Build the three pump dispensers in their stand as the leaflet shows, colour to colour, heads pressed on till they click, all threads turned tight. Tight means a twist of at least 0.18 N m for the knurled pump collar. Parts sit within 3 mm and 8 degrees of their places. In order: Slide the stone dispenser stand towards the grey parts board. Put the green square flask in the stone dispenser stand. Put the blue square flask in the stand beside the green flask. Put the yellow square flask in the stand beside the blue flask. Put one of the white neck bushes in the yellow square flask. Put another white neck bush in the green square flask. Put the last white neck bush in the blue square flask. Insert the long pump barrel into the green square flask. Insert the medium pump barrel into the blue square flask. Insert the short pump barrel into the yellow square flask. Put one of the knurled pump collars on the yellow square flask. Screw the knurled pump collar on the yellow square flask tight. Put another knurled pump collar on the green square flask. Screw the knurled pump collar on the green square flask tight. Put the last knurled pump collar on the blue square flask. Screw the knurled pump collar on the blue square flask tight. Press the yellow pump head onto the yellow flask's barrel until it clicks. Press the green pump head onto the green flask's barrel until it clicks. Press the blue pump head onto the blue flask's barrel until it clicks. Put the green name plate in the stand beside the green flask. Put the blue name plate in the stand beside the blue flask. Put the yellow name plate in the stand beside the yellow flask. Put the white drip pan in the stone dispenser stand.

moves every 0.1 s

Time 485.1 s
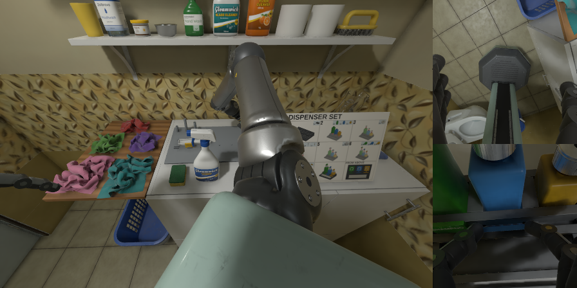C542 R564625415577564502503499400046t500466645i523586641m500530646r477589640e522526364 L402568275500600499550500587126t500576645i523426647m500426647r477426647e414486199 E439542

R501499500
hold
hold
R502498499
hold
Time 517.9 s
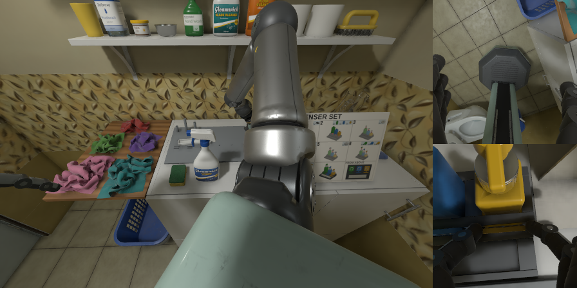C542 R567624397562578499502497400050t500465645i523594636m500532647r477587641e533506355 L402568275500600499550500587126t500576645i523426647m500426647r477426647e414486199 E439542

Rt500496500
Rt500497500i500503498m500504500r500504498
Rt500499500i500505495r500511492
R497494499i500505496r500510493
R492487498500500501500i500507494r500508494
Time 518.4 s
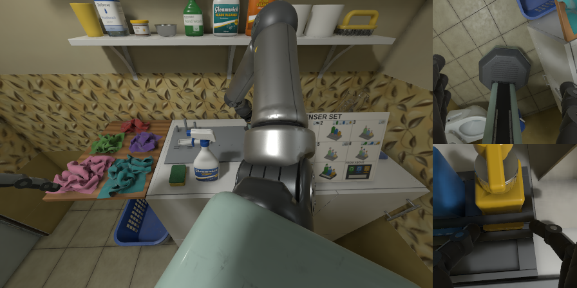C542 R566624397562578499502497400057t500461645i523596635m500536647r477594636e533506354 L402568275500600499550501587126t500576645i523426647m500426647r477426647e414486199 E439542

R482484498500499504500i500507494r500508494
R470488498500499507500i500504496
R462492499500500508500i500503497r500504496
R460496499500500508500r500503497e504500500
R464498499500500507500i500503498r500504497e508504502
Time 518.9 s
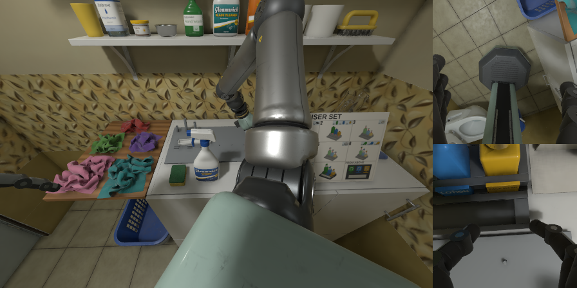C542 R552619397554584499504497400057t500461645i523599632m500536647r477600632e534501351 L402568275500600499550500587126t500576645i523426647m500426647r477426647e414486199 E439542

R475499499500500506500
R485498499i500503497r500503497
Rr500501499
R499499498500500501500
hold
